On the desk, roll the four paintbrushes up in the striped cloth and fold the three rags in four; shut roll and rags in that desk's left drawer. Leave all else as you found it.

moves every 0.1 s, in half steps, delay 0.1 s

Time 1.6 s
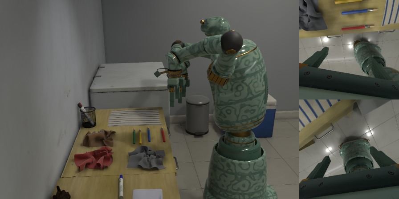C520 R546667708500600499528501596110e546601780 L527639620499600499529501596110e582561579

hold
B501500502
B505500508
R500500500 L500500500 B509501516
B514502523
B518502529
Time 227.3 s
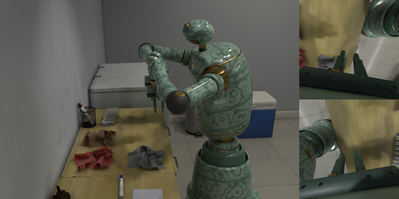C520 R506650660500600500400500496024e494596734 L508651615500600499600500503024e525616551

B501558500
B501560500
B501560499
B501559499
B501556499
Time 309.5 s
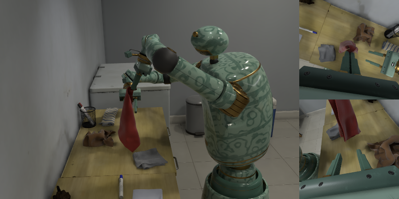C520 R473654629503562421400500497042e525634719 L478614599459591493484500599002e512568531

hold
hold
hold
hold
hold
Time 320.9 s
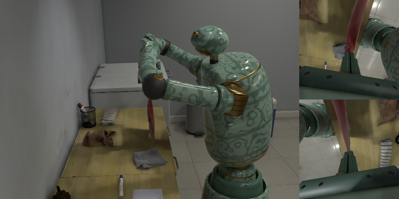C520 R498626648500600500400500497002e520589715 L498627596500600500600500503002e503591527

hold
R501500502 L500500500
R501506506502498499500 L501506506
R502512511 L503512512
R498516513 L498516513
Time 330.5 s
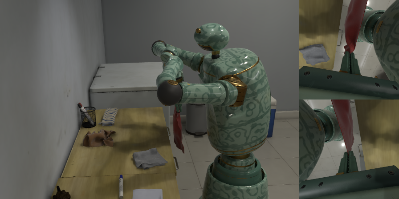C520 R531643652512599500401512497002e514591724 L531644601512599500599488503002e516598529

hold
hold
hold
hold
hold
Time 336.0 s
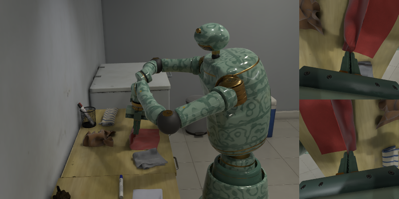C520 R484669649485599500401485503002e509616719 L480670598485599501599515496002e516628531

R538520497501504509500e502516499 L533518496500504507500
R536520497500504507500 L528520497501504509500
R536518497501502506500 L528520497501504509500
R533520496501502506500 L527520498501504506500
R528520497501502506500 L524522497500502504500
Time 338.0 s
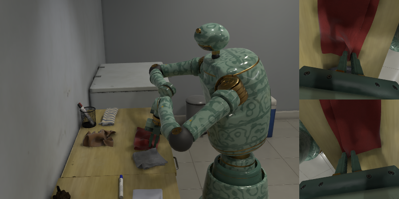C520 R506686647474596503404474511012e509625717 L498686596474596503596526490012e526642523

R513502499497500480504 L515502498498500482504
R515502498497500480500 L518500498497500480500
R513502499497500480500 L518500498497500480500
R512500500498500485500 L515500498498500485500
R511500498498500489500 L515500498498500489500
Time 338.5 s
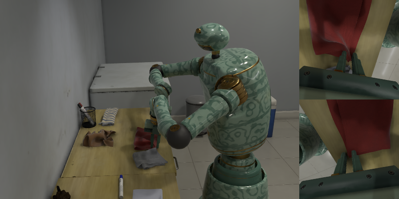C520 R509687647490599501401490511016e510626718 L501687596489599501599511489016e524639524

R511500498500500493500 L513498499498500492500
R511500498500500493500 L512498500499500494500
R511500498498500492500 L512500500500500493500
R509498499499500494503 L512498497500500493503
R507484500500500496500 L509486499
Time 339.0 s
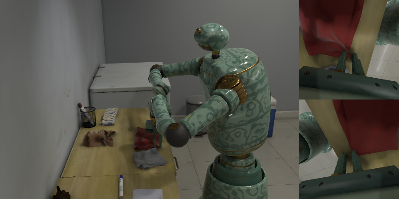C520 R511687646498600500401498511016e510626719 L504687595498600500599502489016e523638525

R504470500 L504474500499500498500
R504466500 L504466500
R501466502500500500503 L503466501500498500504
R492470514500496500500 L496472509500486500500
R485476528500494500500 L488478519500470500503
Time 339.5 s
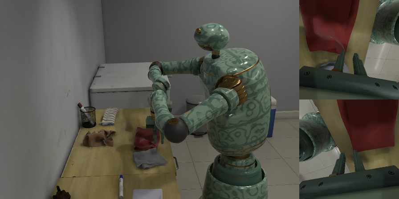C520 R512680647500600500401500511022e509621719 L506681595500600500599500490023e521633524

R480480536500494500500e517496534 L485482526499464498500
R478480537500492500504 L487482525499464498503
R480480536500492500500 L487480525500462500500
R479478534500492500500 L487480525500462500503e486482523
R479478534500494500500 L487482525500464500500
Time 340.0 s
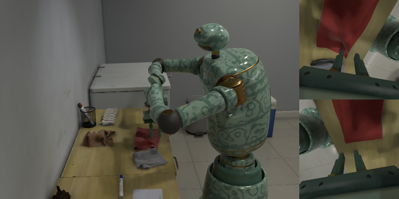C520 R507674655500600500400500504026e513618728 L502675601500600500598500521029e515626530

R480478536500494500504 L484482524500464500503
R480480536502492499500 L486480523500464500500
R479480534503492501500 L487482525500464500500
R479484523 L490490522500466500500
R477490512500500500500 L491498520501466502504
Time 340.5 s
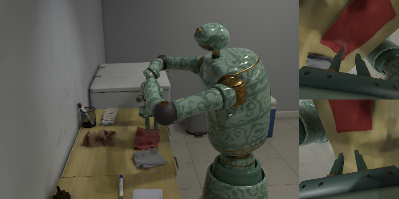C520 R501669665500600500400500497030e518615735 L498671608501600500584500554035e512620537

R474492507 L493504519499466503500
R475492509 L493504519500468500500
R475492509 L493504519500468500500
R476492507 L493504519500468500504e493500519
R475492506 L493504519500466500500e494500520
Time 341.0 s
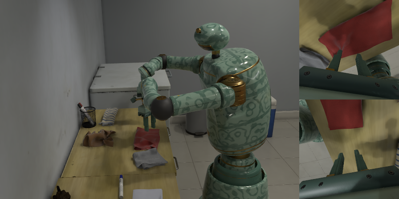C520 R494666668500600500400500497030e518614736 L496671613500600500563500577039e509617542

R474494507 L494504520500466500500e494496520
R476492507 L494502520500468500500e494494518
R476492507 L493504519500468500503
R475492509 L493504519500466500500
R475494509 L494502520500466500500
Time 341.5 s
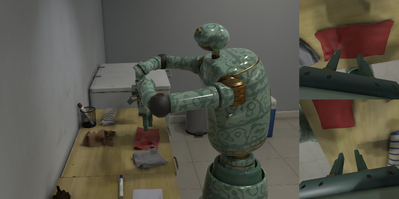C520 R486664670500600500400500497030e518614735 L493673618500600500536500593046e508616547

R476492507 L493502519500468500500
R478492506 L493504519501470502500
R486496504 L495502510501482502500
L499500503500494500503
R500498500
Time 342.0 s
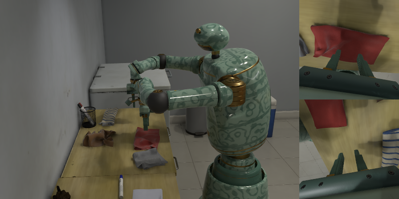C520 R480663671501600500400501497030e517613734 L491674623500600500510500600046e506614552

hold
hold
hold
L502512499
L501526497
L498530497
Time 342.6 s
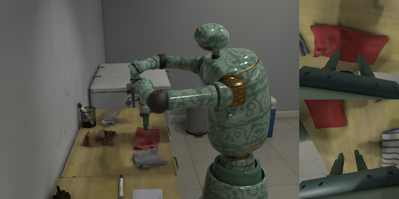C520 R480663671500600500400500497030e517613734 L491675623500600500509500600049e506614552

L498528497500500500503
L501530497
L499530498
L498530497
L498528497
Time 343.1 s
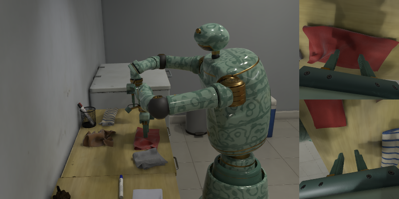C520 R480663671500600500400500497030e517613734 L491684622501600500509500600052e507620552

L501516497
L502504499
hold
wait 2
L501502502
L501504502
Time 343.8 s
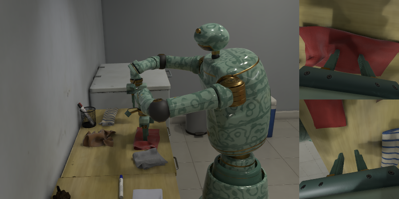C520 R480663671500600500400500497030e517613734 L490688622501600500509500600052e507623552

L502504499
L502504499
L502506499
hold
L502506499500500500500
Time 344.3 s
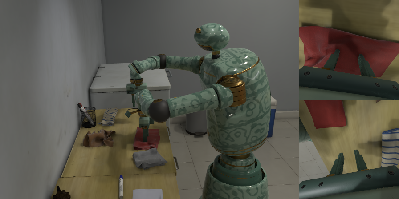C520 R480663671500600500400500497030e517613734 L490688622500600500509500600052e507624552

L502506499500500500494
hold
hold
hold
L502504499500500500494
hold
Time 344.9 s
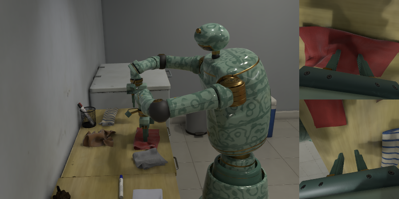C520 R480663671500600500400500497030e517613734 L490688622500600500509500600046e507624552

L503504501502500499494
hold
L502506499500500500495
hold
L502504499499500498494
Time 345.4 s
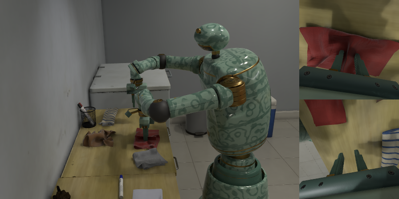C520 R480663671500600500400500497030e517613734 L490688622499600500509500600031e508624552

hold
L502506499500500500495
hold
L502504499499500498494
hold
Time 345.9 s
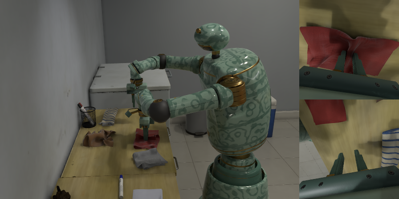C520 R480663671500600500400500497030e517613734 L490688622499600500509500600020e508624551

L500506500500500500495
hold
L502504499500500500496
hold
L502506499500500500497
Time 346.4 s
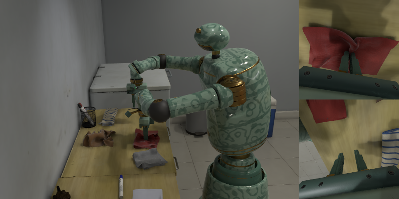C520 R480663671500600500400500497030e517613734 L490688622500600500510500600006e507624552

hold
hold
hold
L502504499
L502504499500500500504
hold
L502506499
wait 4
L502492499
L503482498
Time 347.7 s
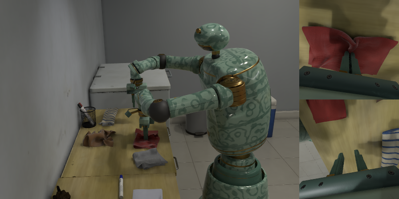C520 R480663671500600500400500497030e517613734 L490688622500600500510500600003e507624552

L505472497
L505468497500502500500
L508462498502506499500
L508456498502510499500
L509450495503512498500
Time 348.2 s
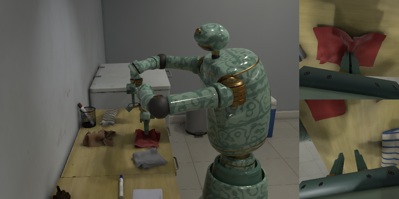C520 R480663671500600500400500497030e517613734 L492680621500600501513499599003e507619550

L509448495503514498500
L510448494504516500500
L511450495504516500500
L513454494505516497500
L516460495505518497500
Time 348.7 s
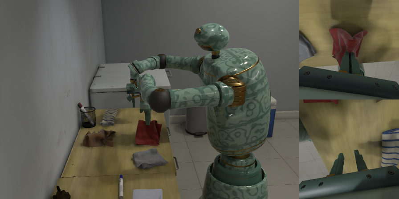C520 R480663671500600500400500497030e517613734 L494666620501600505527495596003e508611546

L522468494506522499500
L528478492508526498500
L533486489507530496500e507516477
L538492489507532496500
L539492490507532493500
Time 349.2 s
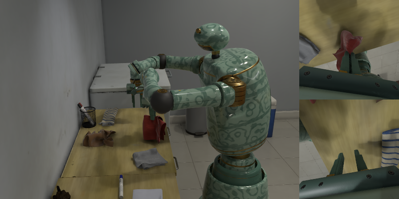C520 R480663671500600500400500497030e517613734 L501660618506599510548488587003e509610541

L539492490507532493500
L538492489507532493500
L538492489507532493500
L537494491506532494500
L537496491505532492500
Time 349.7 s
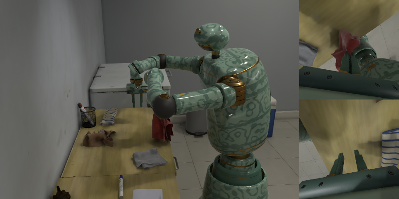C520 R480663671500600500400500497030e517613734 L511658615515598514571479567003e511613536

L537498491505530492500
L537500491505530492500
L535502492505530492500
L535504495503530493500
L536504494503530493500e498518508
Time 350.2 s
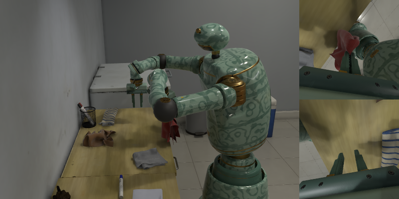C520 R480663671500600500400500497030e517613734 L521658613526596513586471543003e512616534

L536504494502530492500
L534504493502530492500
L534506493502530492500
L534508493501528494500
L529512494501524494500
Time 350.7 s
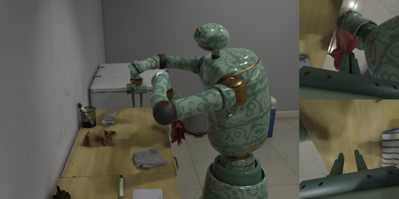C520 R480663671500600500400500497030e517613734 L530660611535594506592465517003e512620536

L520520495501518494500
L514526496500512496500
L508532498500508496500
L505536497
L504536495501502497500e511538495
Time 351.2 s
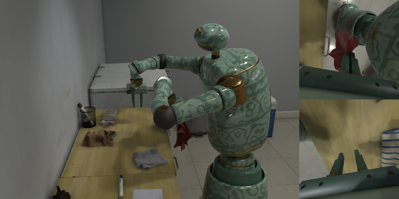C520 R480663671500600500400500497030e517613734 L534667610540592501592460505003e512625538

L504534495501504497500
L501520497
L500506500
hold
hold
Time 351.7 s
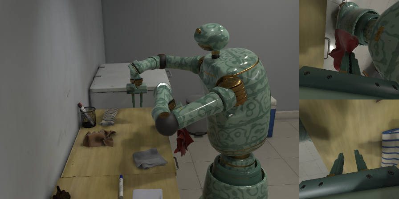C520 R480663671500600500400500497030e517613734 L535673609541591501591459503003e514632537

L502498499
hold
hold
hold
hold
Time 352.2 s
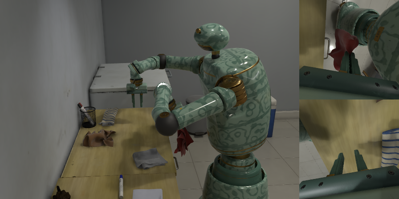C520 R480663671500600500400500497030e517613734 L535672609541591501591459503003e514632537

hold
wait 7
L479502501
L458506500
L450508498
L451508497
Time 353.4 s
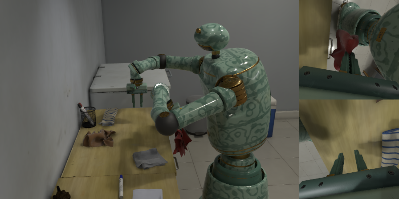C520 R480663671500600500400500497030e517613734 L530673609541591501591459503003e514632537

L452508499501500502500
L451508500e500508507
L451508500
L452510499
L451512497
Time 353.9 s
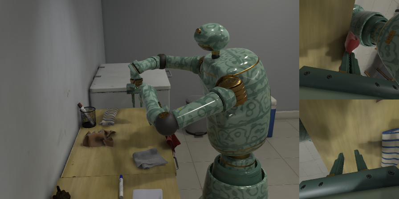C520 R480663671500600500400500497030e517613734 L516676609541591501591459503003e513632539

L450514498
L450516498
L451516500
L451516500500500500500
L451516500
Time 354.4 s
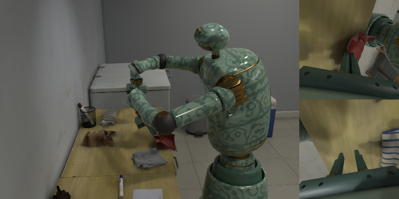C520 R480663671500600500400500497030e517613734 L502680608542591501591458503003e512633543

L450516498
L448516499e496512528
L449516501
L455516500500500500500
L471508499
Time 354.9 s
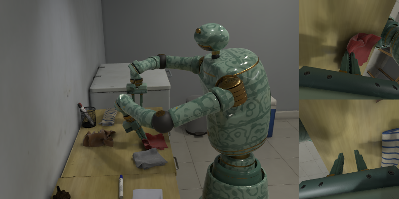C520 R480663671500600500400500497030e517613734 L488685608543590501590457503003e510635550

hold
hold
hold
L500500500500500504510
L497500499501500509509
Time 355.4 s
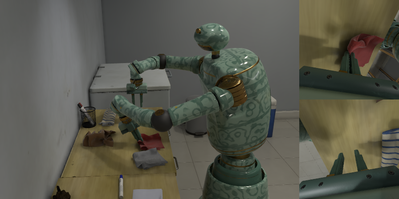C520 R480663671500600500400500497030e517613734 L485686607542591500590458503003e510635553

L497500499500498512500
L497500499501500513500
L496500500499500514500
L491500501499500517505
L488500500500500519500
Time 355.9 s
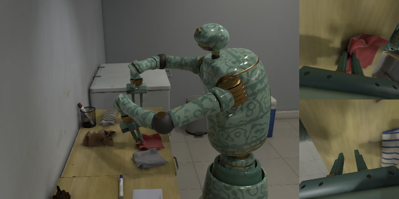C520 R480663671500600500400500497030e517613734 L483686607532595501595468503012e511636550

L490500499500500519503
L490500499499500517500
L488500500499500517500
L487500498501500516500
L486500499501500513500
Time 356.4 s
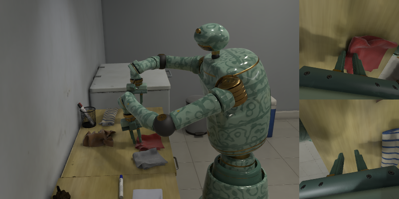C520 R480663671500600500400500497030e517613734 L480686607516599500599484503020e512638547

L486500499500500512500
L487500501498500513503
L487500501498500513500
L486496499500500512500e504510500
L489484497
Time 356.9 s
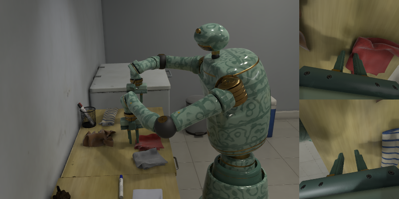C520 R480663671500600500400500497030e517613734 L476687607504600499600496504023e513639547

L492472498499500503503
L492464498
L491462496
L487464494
L484464493500500500504
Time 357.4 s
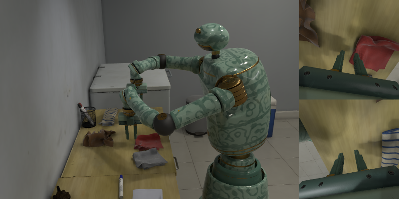C520 R480663671500600500400500497030e517613734 L473679607500600499600500504026e512635546

L482464494
L483464496
L483466496
L482468494
L490480495
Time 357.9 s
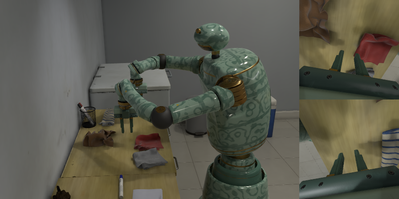C520 R480663671500600500400500497030e517613734 L468670605500600499600500504030e509628547

L499492498501500502503
hold
L500500500500500500500
L500500500
hold
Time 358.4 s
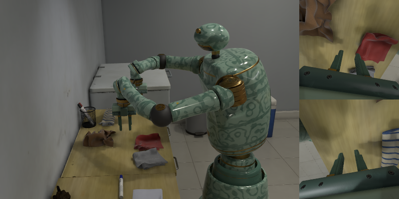C520 R480663671500600500400500497030e517613734 L467668604500600500600500503033e509627547

hold
R485504483 L493502500
R468510468 L481506500
R461514463 L476508499
R461514463 L478508499
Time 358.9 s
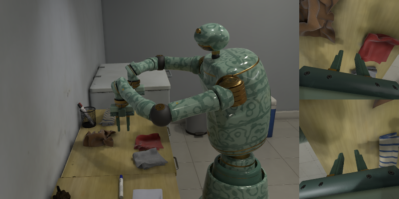C520 R476665667501600500400501497030e514614730 L464669604500600499600500504033e509627549

R462512462 L479508501
R462512462 L478508499
R461512463 L478506499
R461512463 L478506499501500502497
R462512462 L477508500
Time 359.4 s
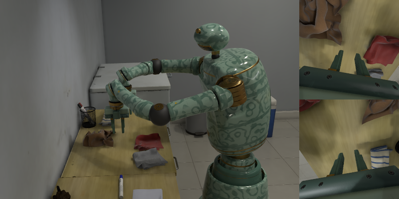C520 R465668657501600500400501497030e507617717 L458671604501600499600499503033e508628553

R462512462 L477508500
R462512462 L478506499
R461512463 L479506501
R461512463 L478506499
R464512464 L478506499
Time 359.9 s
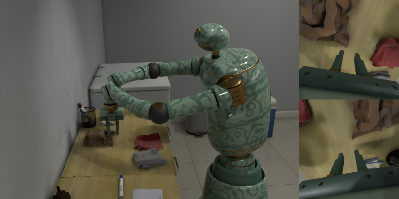C520 R454672646501600500400501497030e503619701 L452674604501600500600499503030e507629558

R477506479 L487504498
hold
hold
hold
R493510500500498500500 L498508501500506500500
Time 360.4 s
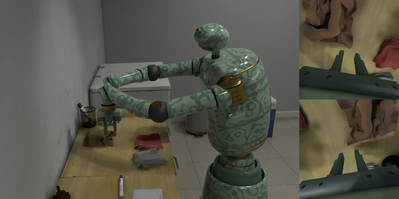C520 R450674642500600500400500497030e502620693 L449674604500600500600500503030e507628561

R484520501500496500503 L497516502500512500500
R484524501500494500500 L495520503500514500500
R487524501 L495518503500514500500
R492522498 L497518502500514500500
R494520499499498503500 L497518502499514503500
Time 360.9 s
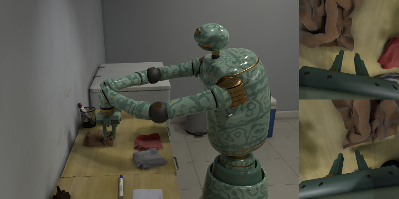C520 R447679642501600500400501494033e502623689 L448679605501600500600499492030e507630564

R499518498 L495518503499512503500
R499516498 L495518503500512500500
R502510499 L497512502500508500500
R502502499
L502498499
